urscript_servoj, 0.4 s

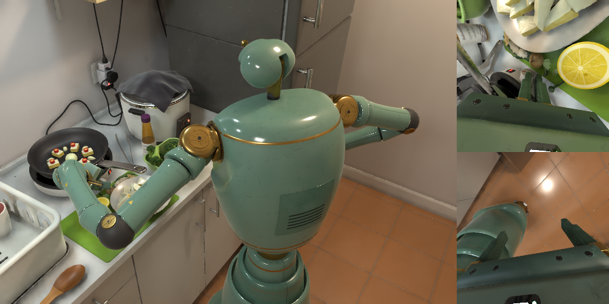R joints -17 74 -36 137 50 -77 85, 182 -321 711, 0 0 -100, 0 -100 0, 110. L joints 129 126 -121 111 124 -75 -140, 330 510 902, 51 -37 -77, -41 68 -61, 9. Torso joints 286. Base. Camera -798 552 1869, 71 -33 -61, -41 -91 1
servoj([-0.2975, 1.2962, -0.6262, 2.3831, 0.8789, -1.3425, 1.4769]) # right
rq_move(0) # right
servoj([2.2432, 2.1932, -2.1121, 1.9353, 2.1665, -1.3116, -2.4512]) # left
rq_move(235) # left
set_torso([0.286])
set_base([0.000, 0.000, 0.0000])

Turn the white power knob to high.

servoj([-0.2969, 1.2961, -0.6260, 2.3829, 0.8800, -1.3427, 1.4763]) # right
servoj([2.2334, 2.1778, -2.1025, 1.9653, 2.1547, -1.2981, -2.4126]) # left
rq_move(233) # left
set_base([0.000, 0.000, -0.0002])
